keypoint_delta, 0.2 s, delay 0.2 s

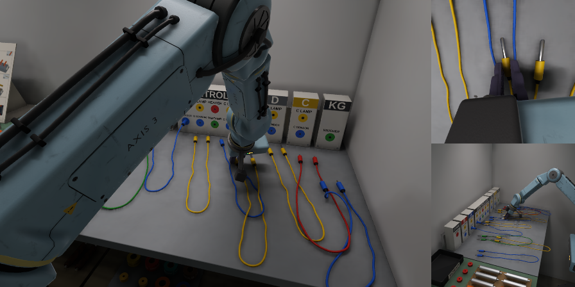R 59 400 659, -10 86 50, 98 -1 22, 12. Base. Camera 1238, 1 47 88, 100 -1 0

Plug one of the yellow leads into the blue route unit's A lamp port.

R501498498509501502486501497 B500500500
